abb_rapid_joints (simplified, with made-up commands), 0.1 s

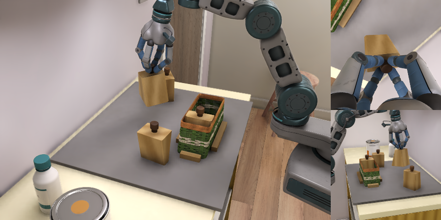R joints -12 -16 23 59 8 86 3, 642 241 221, 19 9 -98, 94 29 20, 18, tips 0 -19 157, 18 0 157, 0 18 157, -19 0 157. Torso joints 592. Camera -22 950 617, 56 -66 -50, -76 -65 1
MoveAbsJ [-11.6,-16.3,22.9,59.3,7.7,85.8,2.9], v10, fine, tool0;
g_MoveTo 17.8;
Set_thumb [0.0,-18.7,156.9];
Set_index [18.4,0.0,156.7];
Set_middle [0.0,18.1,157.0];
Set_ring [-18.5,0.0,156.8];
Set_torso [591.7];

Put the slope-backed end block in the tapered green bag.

MoveAbsJ [-12.3,-14.8,20.1,61.3,4.0,87.7,-3.9], v150, fine, tool0;
g_MoveTo 3.2;
Set_thumb [0.0,2.0,145.6];
Set_index [-10.3,0.0,138.5];
Set_middle [0.0,-10.9,138.7];
Set_ring [10.3,0.0,138.6];
